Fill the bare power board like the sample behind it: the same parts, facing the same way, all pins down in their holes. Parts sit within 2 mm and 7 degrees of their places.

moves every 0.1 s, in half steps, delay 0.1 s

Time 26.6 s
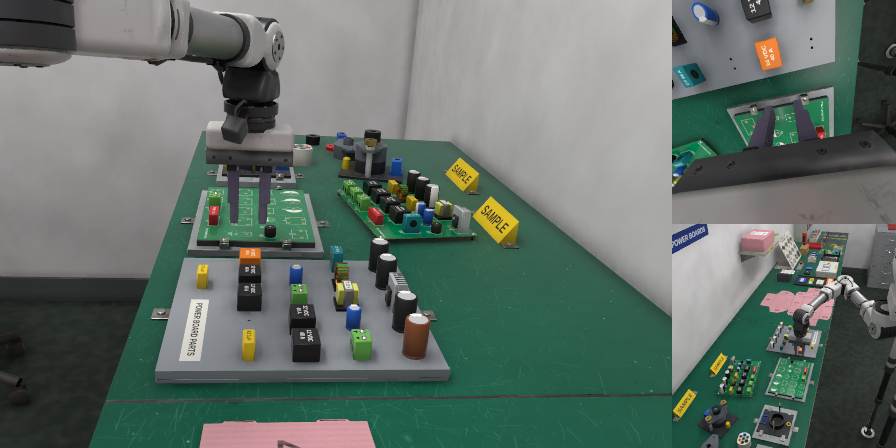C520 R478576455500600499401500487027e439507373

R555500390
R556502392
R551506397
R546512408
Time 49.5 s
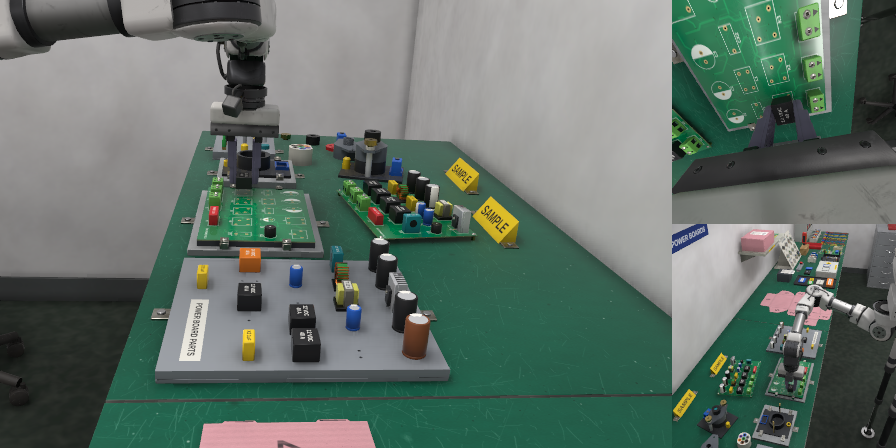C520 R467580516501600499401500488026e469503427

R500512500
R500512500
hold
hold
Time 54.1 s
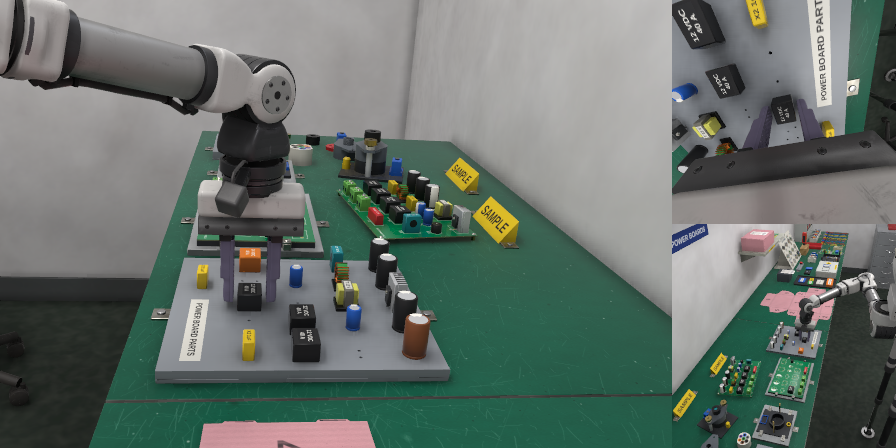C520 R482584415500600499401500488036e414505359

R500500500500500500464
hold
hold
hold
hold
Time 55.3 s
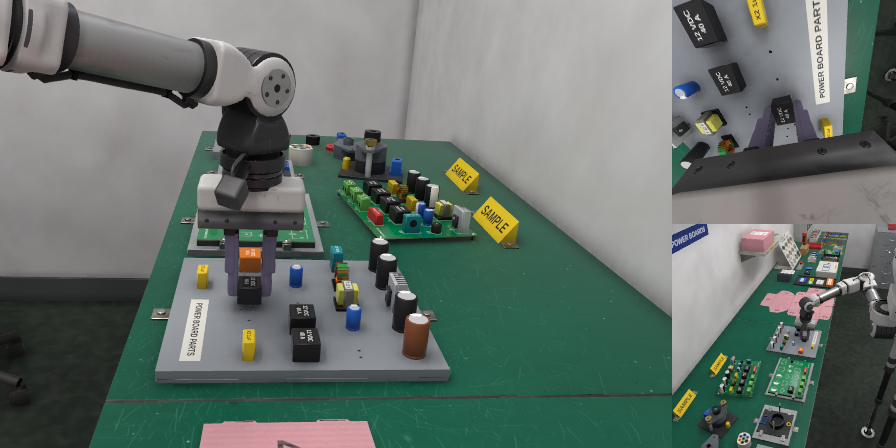C520 R482581415500600499401500488026e414504359

R486462588
R482482613
R480496626
R479500631
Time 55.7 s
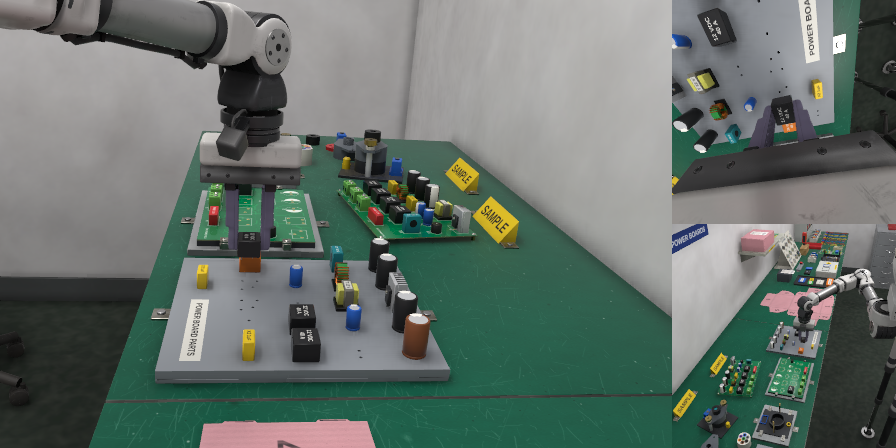C520 R480573432500600499401500488026e423499364

R477500631
R477500631
R477500631
R479500631
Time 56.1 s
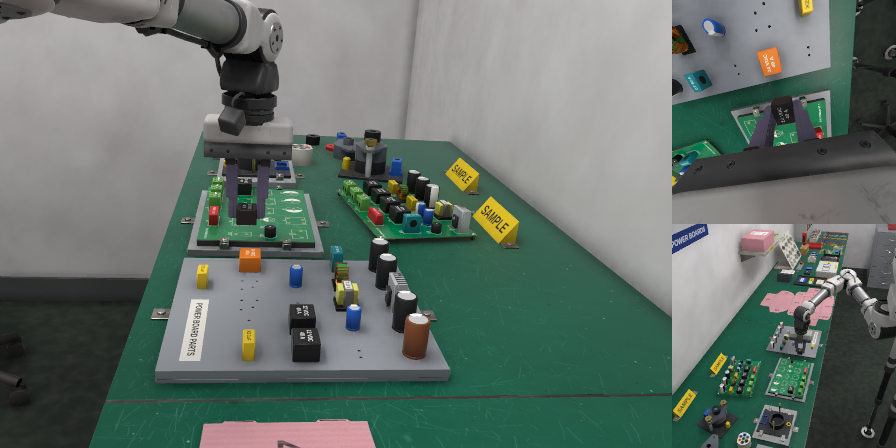C520 R475573459500600499401500488026e441497377

R479500631
R481502630
R481510624
R483520610
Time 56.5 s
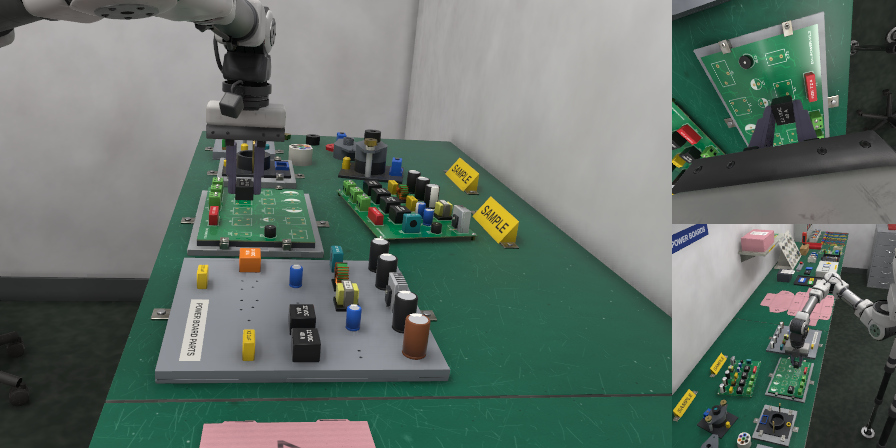C520 R471574485500600499401500488026e458497398

R486526580
R491524551
R495514525
hold
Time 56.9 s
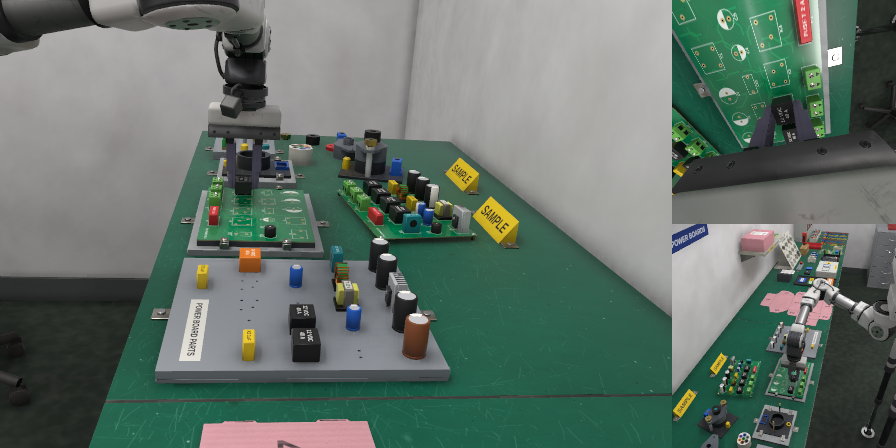C520 R468578503501600499401500488026e466500415

R500500500
hold
hold
hold
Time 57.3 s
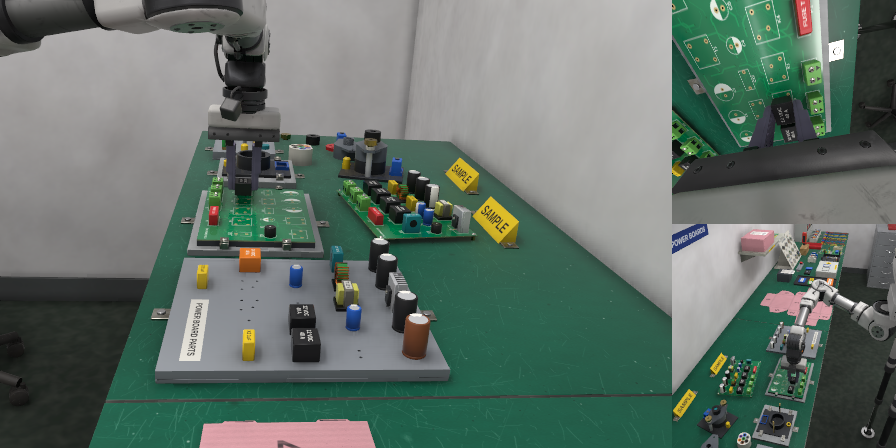C520 R468579504501600499401501488026e466500416

R502506499
R502510499
R500514500
R500512500
R499512498
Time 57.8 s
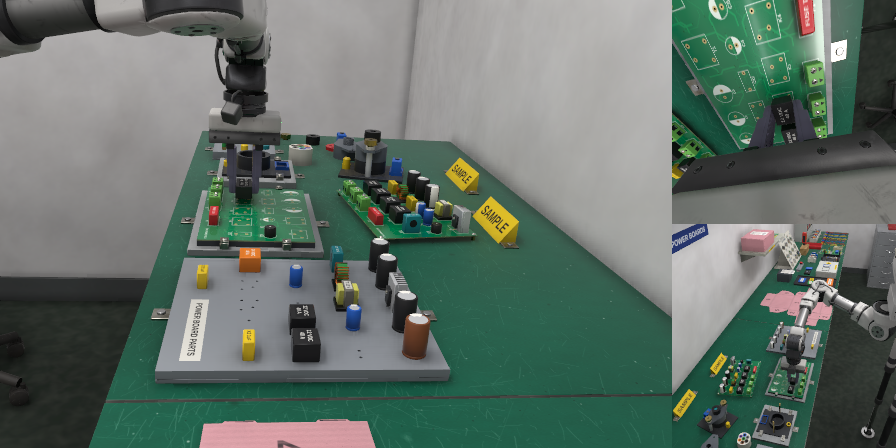C520 R468580504501600499401501488026e466501416

R500510500
R500508500
hold
hold
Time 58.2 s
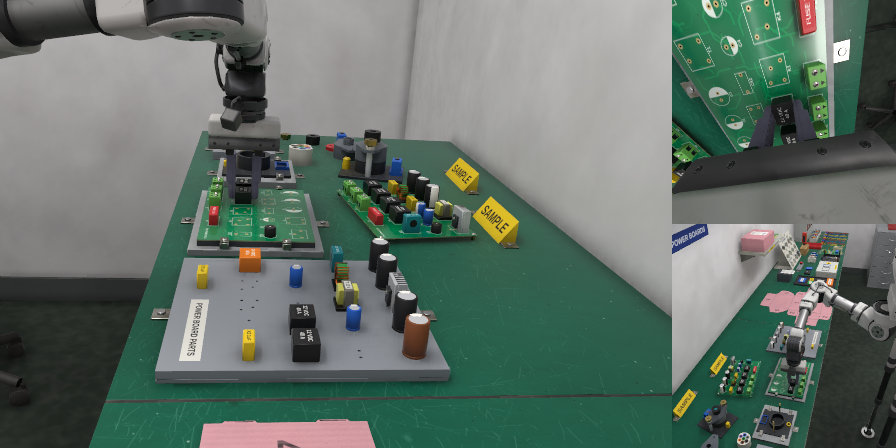C520 R468582504501600499401501488026e467502416

R500502500500500500510
R500502500500500500507
hold
hold
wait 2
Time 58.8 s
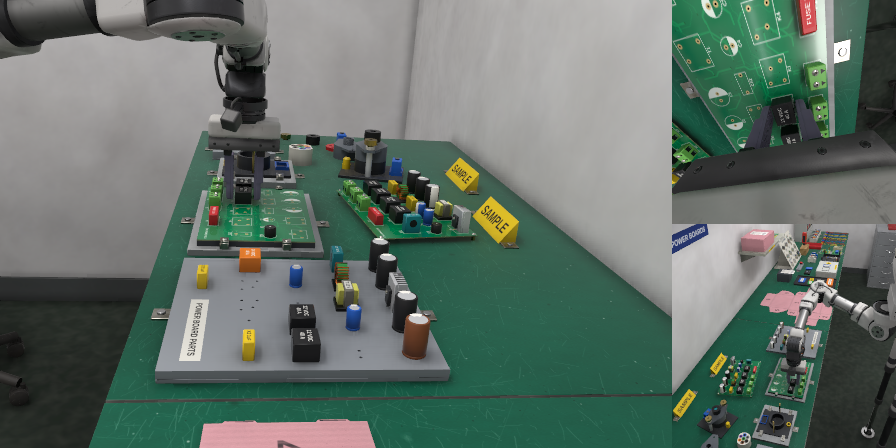C520 R468583504501600499401501488033e467502416

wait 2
R500484500
R501470497
R503468491
R506476479
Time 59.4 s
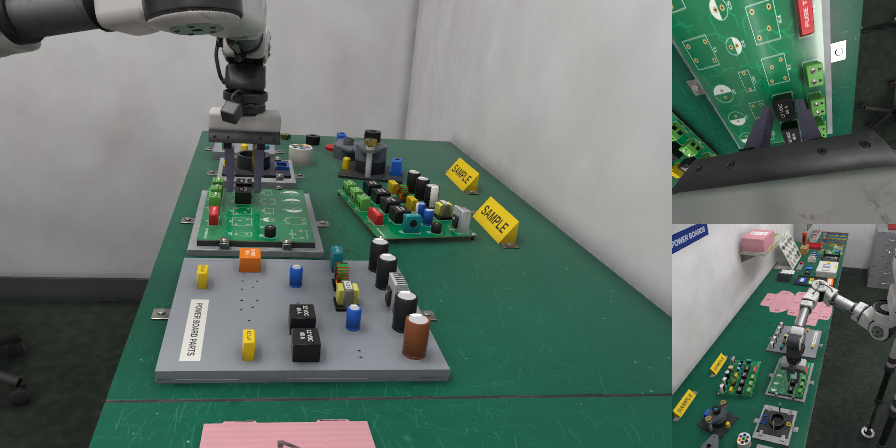C520 R468579504501600499401501488033e466501416

R516486451
R524496423
R530500398e459506404
R535500386500500500503
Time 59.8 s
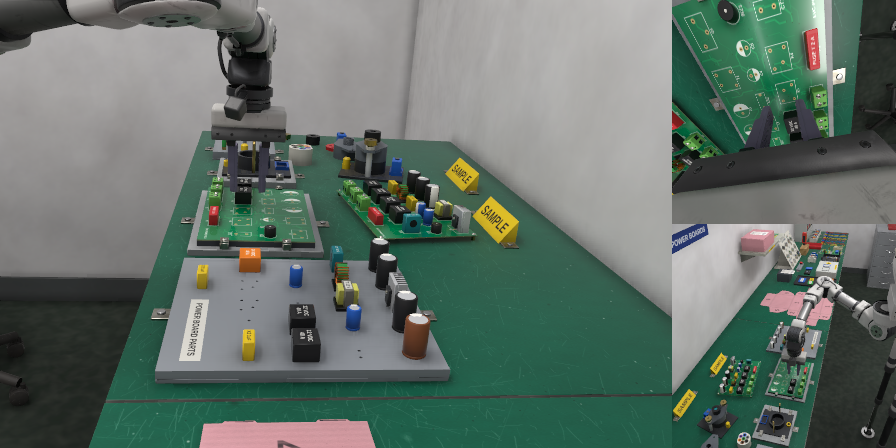C520 R472577492501600499401501488033e462499407

R537500379
R537500379
R537500379
R537500379
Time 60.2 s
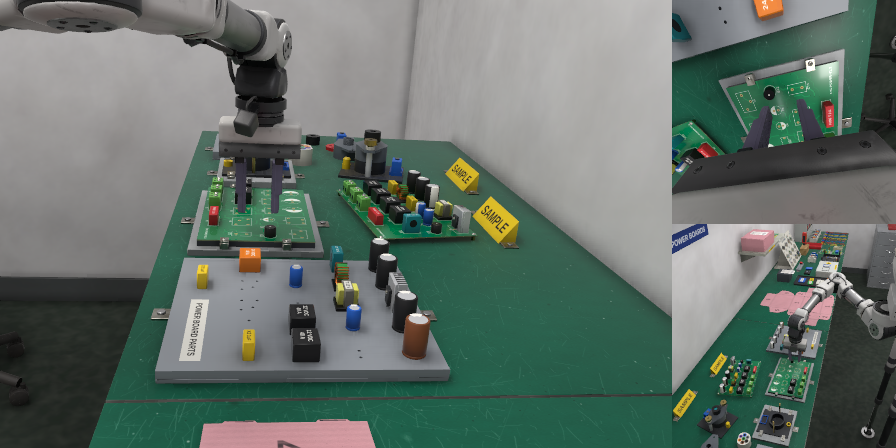C520 R479577468501600500401500488036e450500386

R536500377
R536500377
R537500379
R539500378
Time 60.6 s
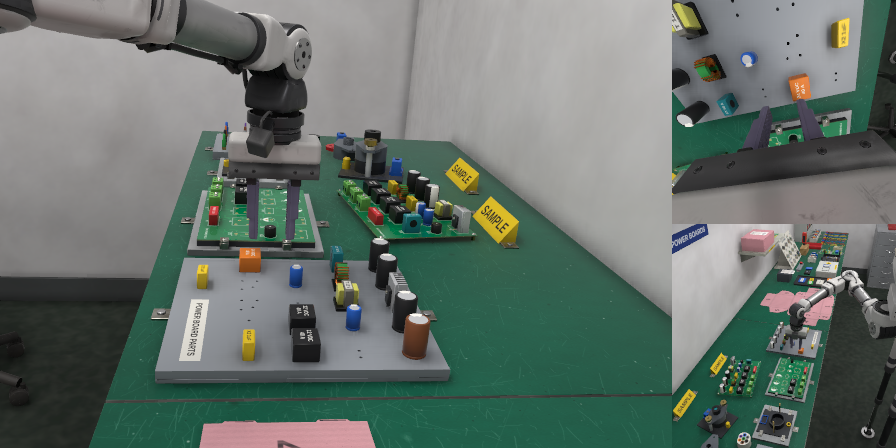C520 R486577443500600500401500488036e436500372

R537500379
R537502379
R535506386
R530510398
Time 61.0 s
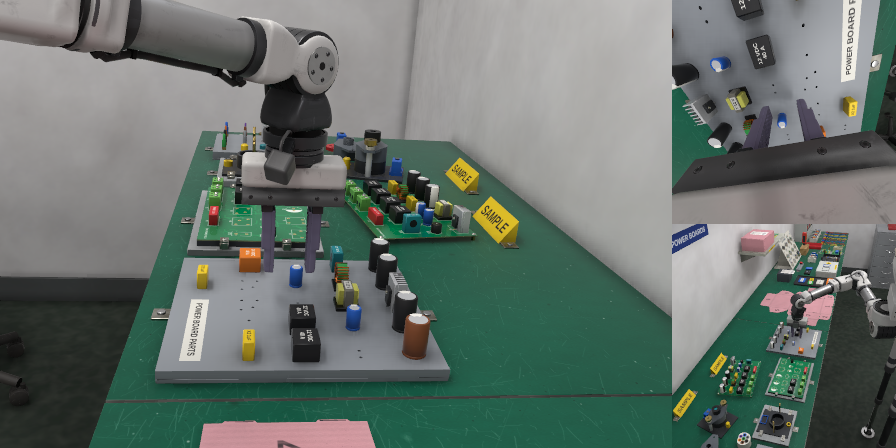C520 R494577418500600500401500488036e424502364

R522514424
R514516451
R507510477
hold
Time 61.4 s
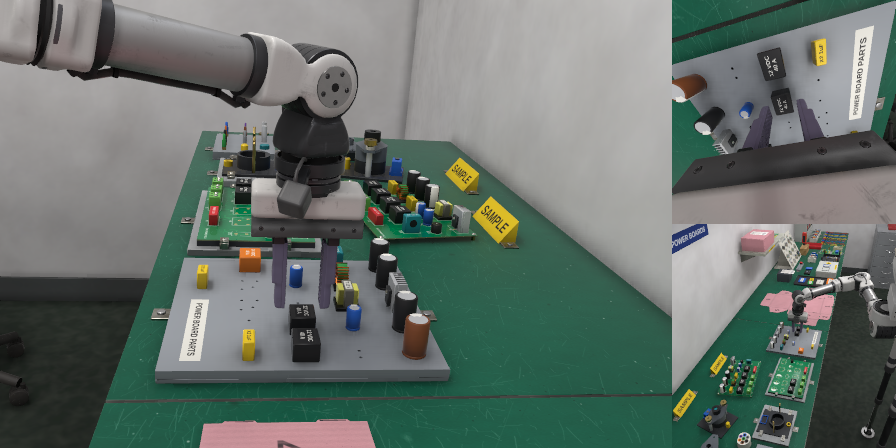C520 R498579404500600500401500488036e420504361

hold
hold
R501512502
R499524503
R499524503
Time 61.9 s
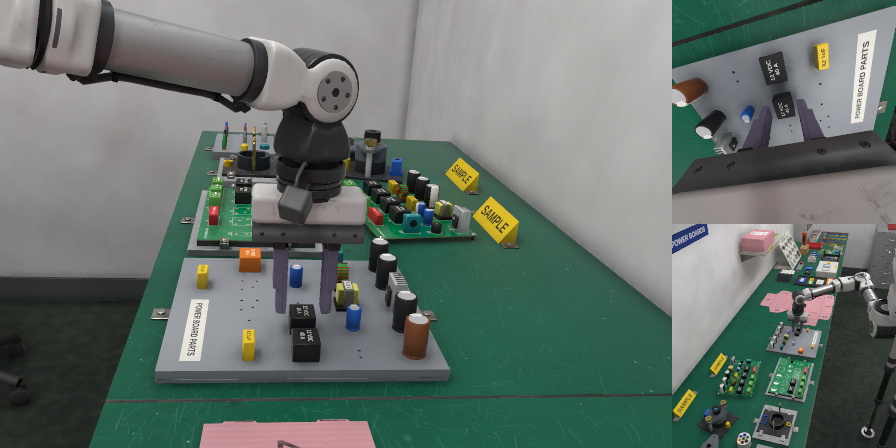C520 R498581403500600499401500488036e420505361

R501516502
hold
hold
hold
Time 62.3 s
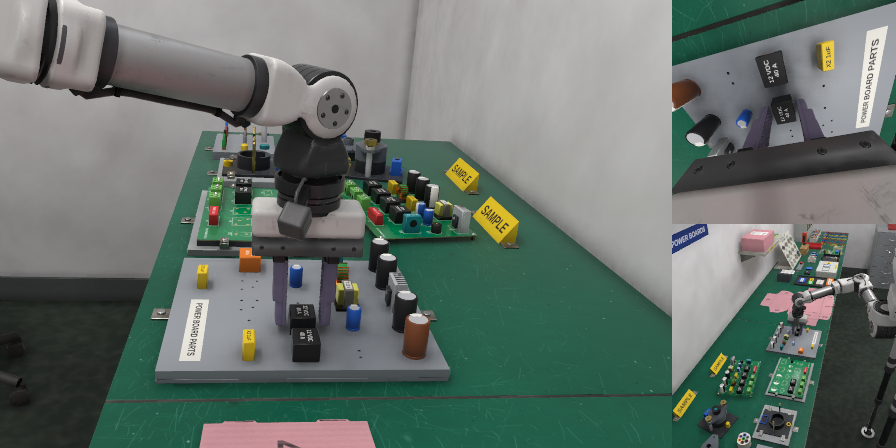C520 R498584404500600499401500488036e420507361

R499500498500500500464
hold
hold
hold
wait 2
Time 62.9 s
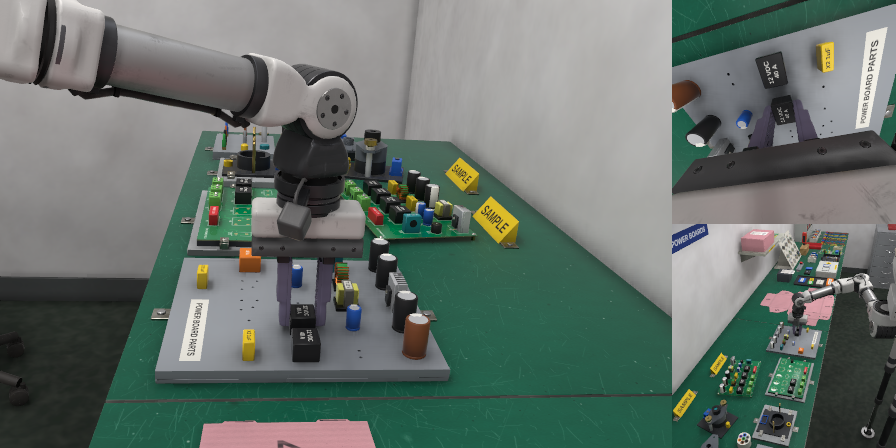C520 R498584404500600499401500488026e420507361

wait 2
R499484503
R497468509
R491448530
R482444556
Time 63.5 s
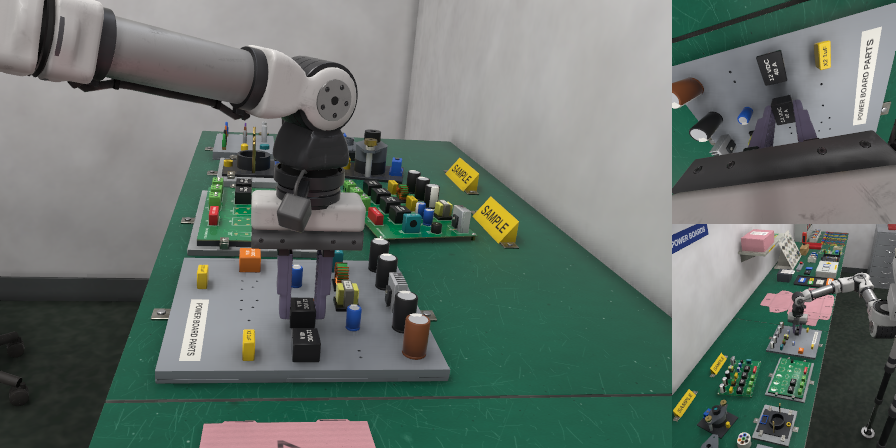C520 R498581404500600499401500488026e420505361

R472458589
R463480613
R461494626
R459498629
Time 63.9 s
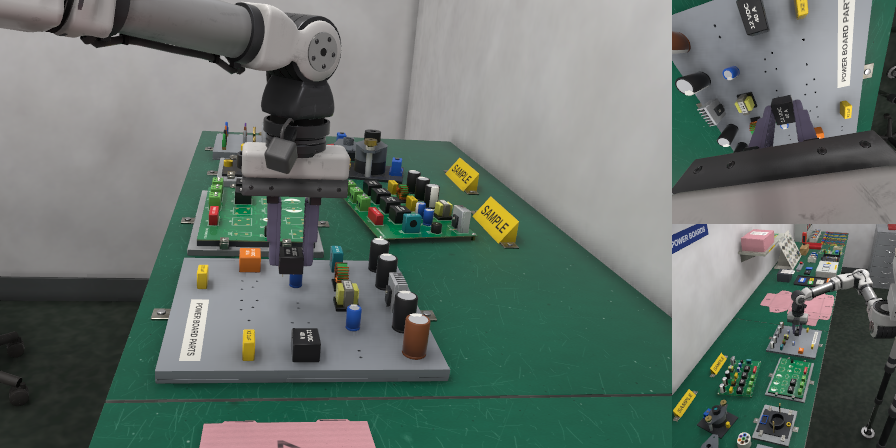C520 R493573421500600499401500488026e423499364

R458500631
R458500631
R458500631
R457500629
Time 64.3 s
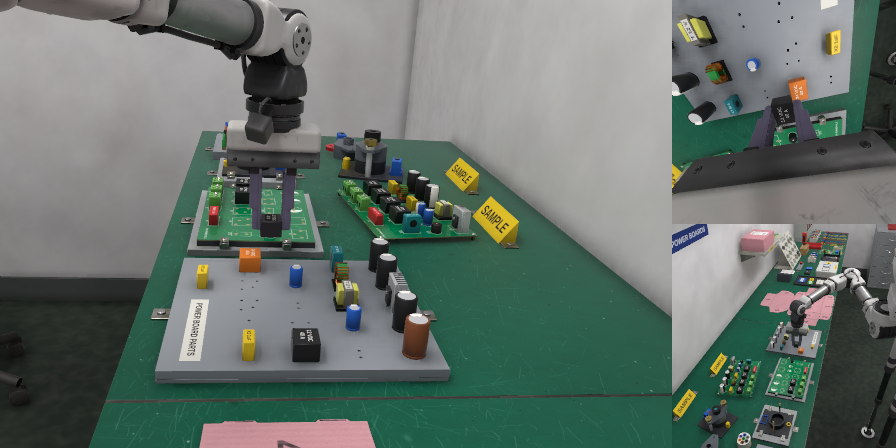C520 R484572447500600499401500488026e436497373

R457500629
R457502627
R459512622
R463524608
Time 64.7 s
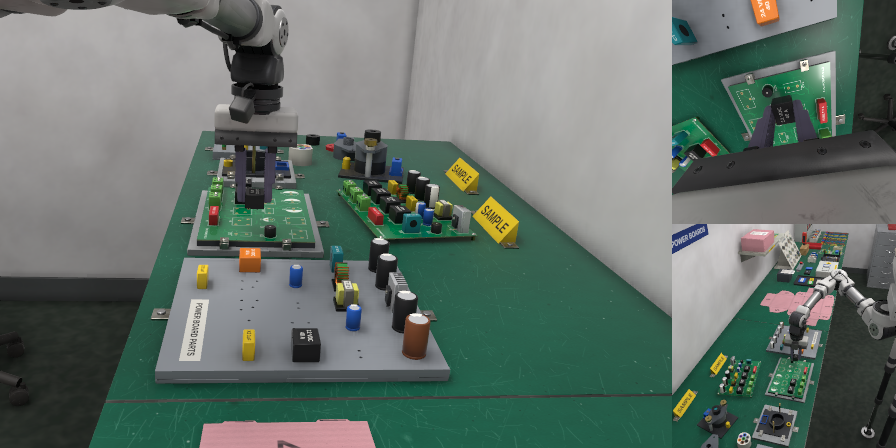C520 R476573473501600499401500488026e451495389

R473530580
R483528552
R493516523
hold
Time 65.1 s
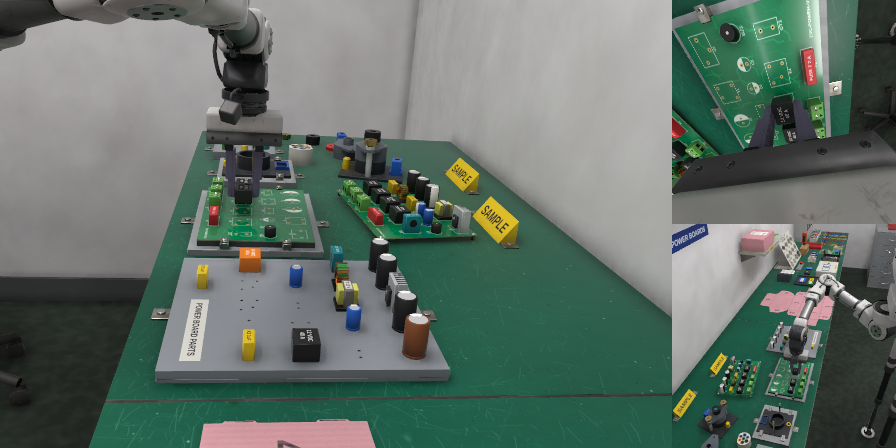C520 R470578491501600499401500488026e461498404

R502500499
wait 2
R500500500
R500502500
R500508500
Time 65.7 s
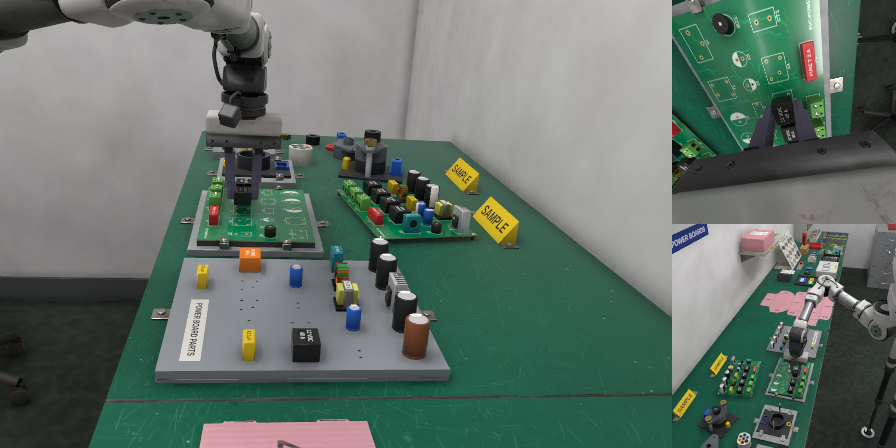C520 R470579492501600499401501488026e461498405

R500512500
R500514500
R500512500
R500512500
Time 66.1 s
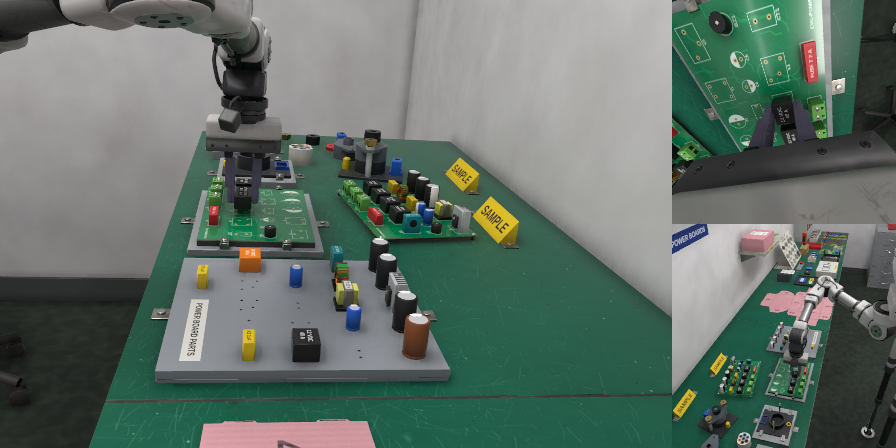C520 R470581492501600499401501488026e462499405

R500508500
R500504500
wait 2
R500502500500500500510
R500502500500500500507
hold
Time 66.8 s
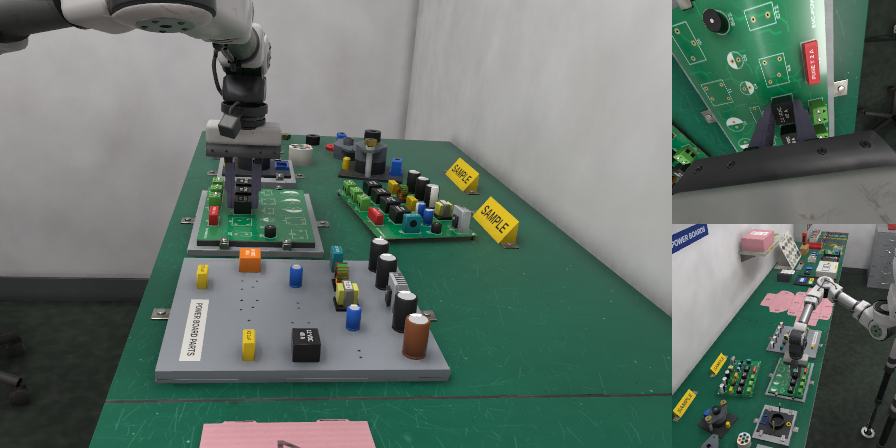C520 R470582492501600499401501488026e462500405

hold
hold
R500500500
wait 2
R500486500
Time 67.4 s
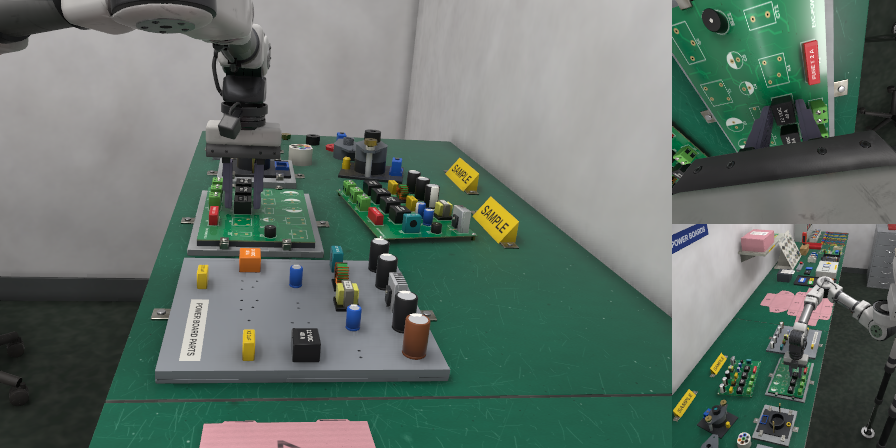C520 R470583492501600499401501488033e462500405

R501472497
R503468491500508500500
R506476479500520500500
R514486453500544500500
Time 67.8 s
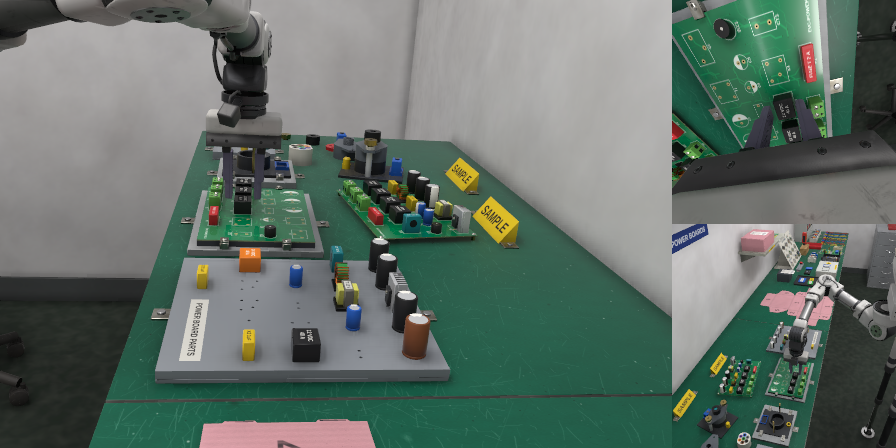C520 R470578491501600499400501491033e461498404

R524494423500568500500
R530500398501590502500
R534502384501604502503
R536500377500610500500e428488418
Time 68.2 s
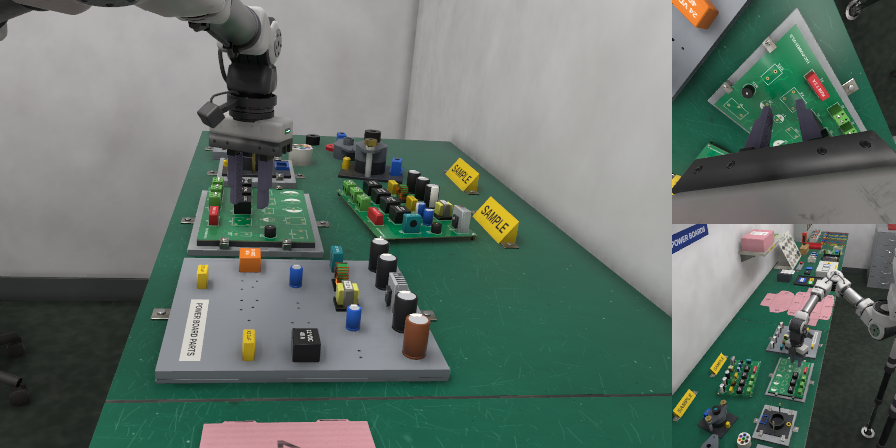C520 R475577474500600500409500541033e453494392

R536500377500610500500
R536500377500610500500e428494433
R538500376498610501500e433516435
R538500376498610501500e435518443
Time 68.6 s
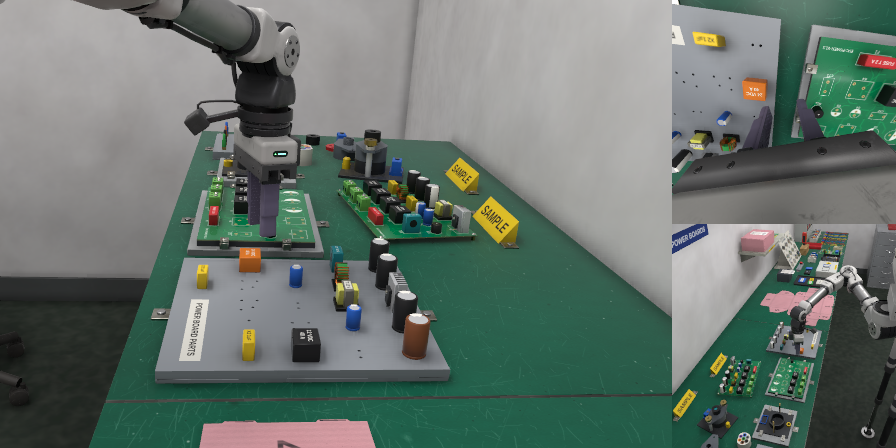C520 R482576449500600500464500593036e438492377

R538502376500610500500
R536500377500610500500
R536500377500610500500
R539500378498610501500
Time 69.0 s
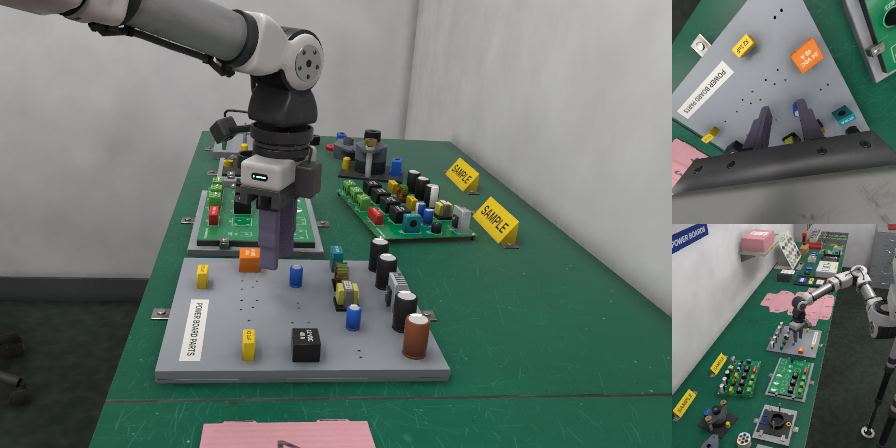C520 R490577424500600500540500592036e425494367

R537502379498610501500
R534504384498604501500
R530510396498592501500
R524514423498568501500
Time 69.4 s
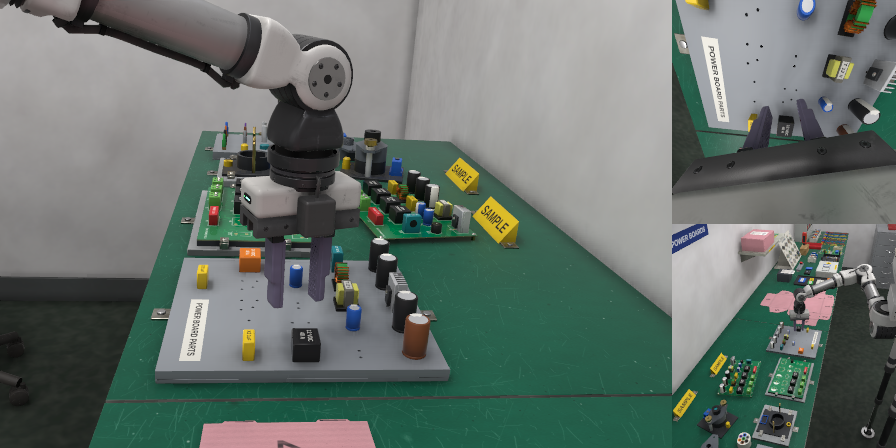C520 R497577400500600500592500539036e418492364

R514516451499544498500
R508510479499520498500
R502504493
hold
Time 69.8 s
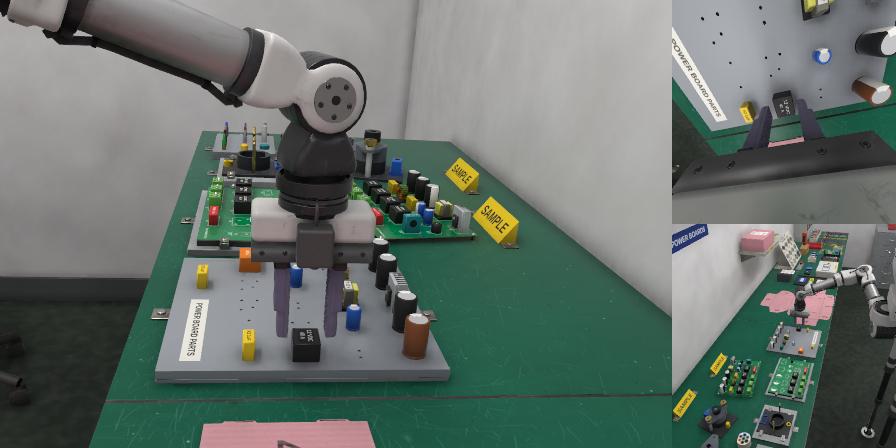C520 R500579391500600500599500513036e418493363

R498500501500500500500
R500500500
R500510500
R501522502
R501524502
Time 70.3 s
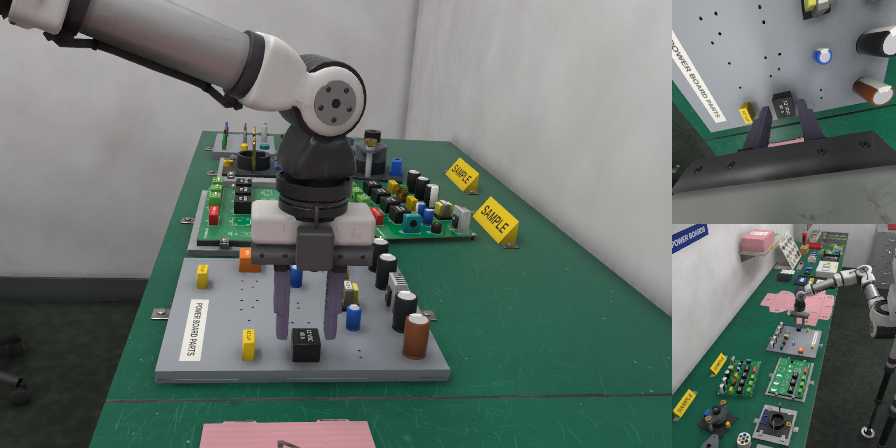C520 R499581391500600500599500513036e418494363

R501516502
R500508500
hold
hold
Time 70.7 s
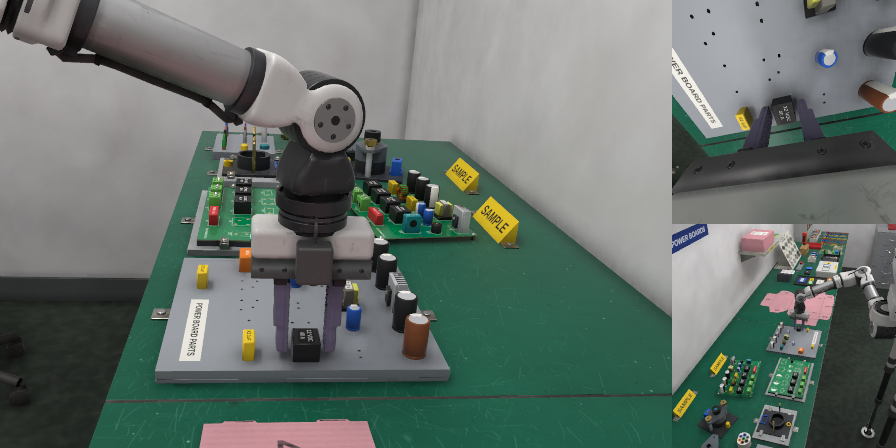C520 R500584391500600500599500513036e419495363

R500500500500500500464
hold
hold
hold
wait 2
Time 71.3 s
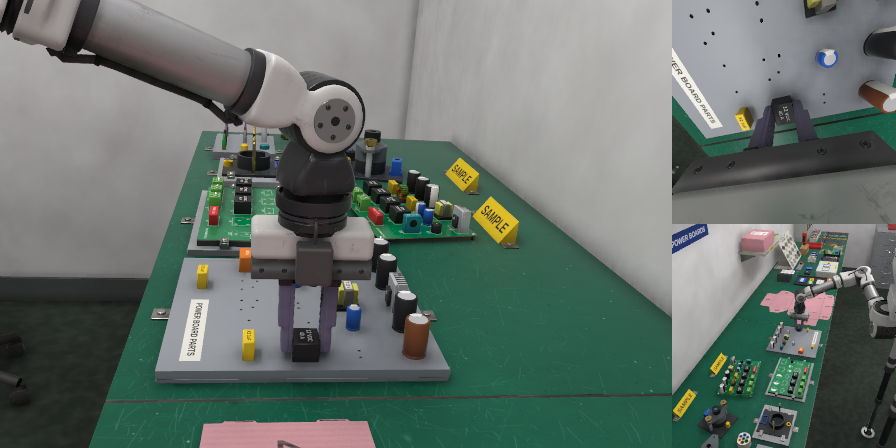C520 R500584391500600500599500513026e419495363

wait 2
R499484504500496500500
R495466512500488500500
R490448535500466500500
R481442559500440500500e491496497
